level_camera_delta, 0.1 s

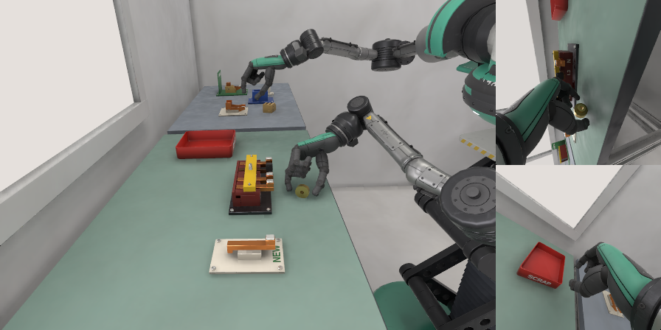R 0 207 958, -42 90 6, -89 -43 15, 15, tips 15 25 124, 15 68 125, 6 44 74, -10 40 66, -21 39 60. L 109 360 624, -27 71 -65, 92 1 -38, 29, tips 15 -17 124, 15 -77 125, 6 -44 74, -10 -40 66, -21 -39 59. Base. Camera 378, -2 43 90, 100 5 0

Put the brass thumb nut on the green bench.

R500500500500500500499t500500500i500500500r500500500l500500500 L499500499518500492501t500500500i500500500m500500499r500500500l500500499 B500500500
